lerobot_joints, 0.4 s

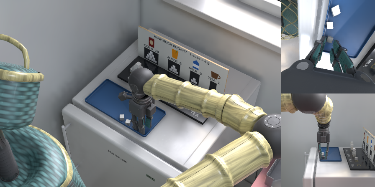R joints 97 27 72 116 90 74 1, 602 32 886, 0 0 -100, 100 -6 0, 24. Torso joints 654. Base. Camera -217 -559 2236, 53 38 -76, 59 -81 0
{"j1.pos": 97.2, "j2.pos": 26.9, "j3.pos": 71.9, "j4.pos": 115.5, "j5.pos": 89.8, "j6.pos": 74.2, "j7.pos": 0.8, "grip.pos": 21, "t1.pos": 654.3, "forward.pos": 0.0, "left.pos": 0.0, "turn_left.pos": 0.0}

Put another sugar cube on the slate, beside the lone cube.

{"j1.pos": 97.1, "j2.pos": 26.6, "j3.pos": 71.5, "j4.pos": 115.5, "j5.pos": 89.5, "j6.pos": 74.3, "j7.pos": 1.2, "grip.pos": 12, "t1.pos": 654.4, "forward.pos": 0.2, "left.pos": 0.0, "turn_left.pos": 0.0}
